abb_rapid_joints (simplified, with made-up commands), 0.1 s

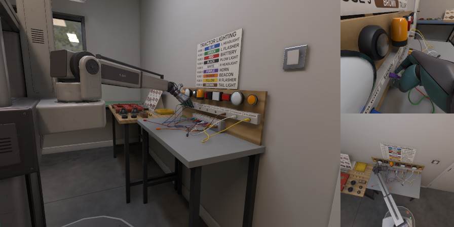R joints -29 84 308 -53 -85 147, 858 246 912, 63 -10 -77, -16 -99 1, 0, tips 12 35 121, 16 63 122, 7 33 70, -8 29 65, -17 31 57. Torso joints 633. Base. Camera -27 -760 1074, 56 81 -17, 83 -56 2
MoveAbsJ [-28.7,84.5,308.1,-52.5,-84.7,146.7], v10, fine, tool0;
g_MoveTo 0.0;
Set_thumb [11.9,34.8,121.1];
Set_index [15.6,63.0,122.3];
Set_middle [7.0,32.6,70.0];
Set_ring [-8.0,28.6,65.1];
Set_little [-17.1,31.3,56.7];
Set_torso [633.1];
Set_base [0.0,0.0,0.0];

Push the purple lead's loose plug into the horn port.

MoveAbsJ [-29.1,85.5,284.7,-52.3,-85.1,144.7], v1000, fine, tool0;
g_MoveTo 6.0;
Set_thumb [15.0,28.7,121.2];
Set_index [15.1,66.9,123.2];
Set_middle [6.5,33.6,79.4];
Set_ring [-8.0,29.5,70.4];
Set_little [-17.1,31.2,63.5];
Set_base [-0.2,-0.1,0.0];
